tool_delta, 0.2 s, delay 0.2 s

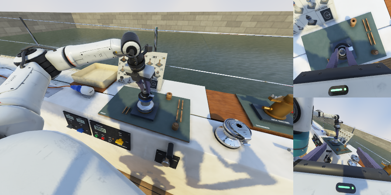R 355 220 -90, -47 7 88, 86 -21 47, 128. L -6 319 443, 18 93 32, 87 0 -49, 29. Base. Head 33 40. Camera 495, 0 65 76, 100 0 0

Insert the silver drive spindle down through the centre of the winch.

R500500500 L499500501500499500513 E499500
